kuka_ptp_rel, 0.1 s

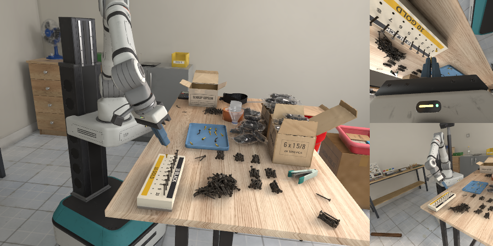R joints 40 31 95 31 63 -132, 539 -267 95, 23 41 -88, -95 28 -11, 2. Torso joints 339. Base. Camera 969 -876 412, -48 81 -33, 85 52 4

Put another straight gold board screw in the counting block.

PTP_REL {A1 1.12, A2 1.95, A3 -0.81, A4 2.16, A5 1.77, A6 0.12}
GRIP(0.4)
